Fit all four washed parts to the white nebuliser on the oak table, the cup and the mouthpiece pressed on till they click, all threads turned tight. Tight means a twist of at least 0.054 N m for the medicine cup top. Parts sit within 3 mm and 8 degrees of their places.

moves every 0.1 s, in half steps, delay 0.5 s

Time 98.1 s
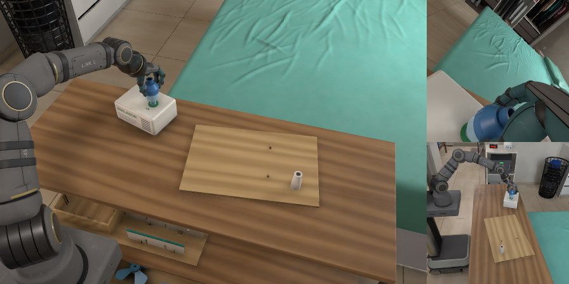C547 R451685481498600499578502563040t509513604i520566606m506565605e395624395

hold
Rm499494499
hold
Rt502504500i499498500m499496500
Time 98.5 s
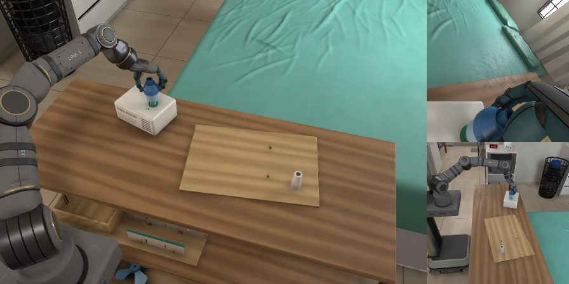C547 R450684482500600501600500506040t512513604i520565606m506566605e394639404

R500500496500504500500t501501500i500499500m500499500
Rt500499500i500501500m500501500
Rt500499500i500501500m500501500
R501498497499500503500t500498500i500502500m500502500
R501478497499498503500t500497500i500502500m500502500
R504452498t500494500i499507500m500506500
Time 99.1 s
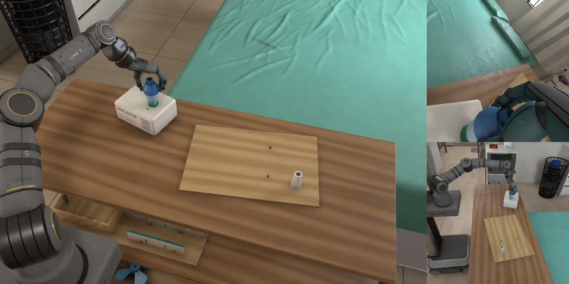C547 R450684482501600500600499503040t512513604i521565606m506567605e395640405

R511422490500500500500t500491500i499510500m500508500
R525412479502504499500i499507500m500506500
R554432456507510496500m499503500e495466480
R580466436513516494500t501504500i500499500m499497500
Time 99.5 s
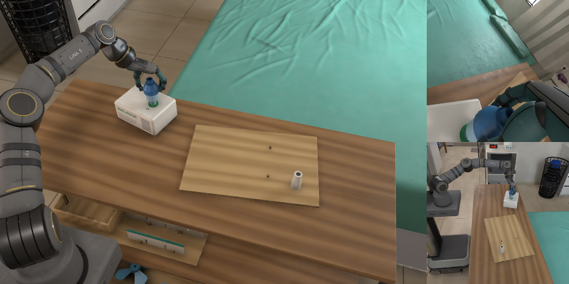C547 R450683481500600500600500502045t512511604i521568606m506569605e395639405

R593496423519522488500i500497500m499495500
R596512419522528487500m500495500
R593524418524532486500t500504500i500497500m500495500
R592530421524532486500i500497500
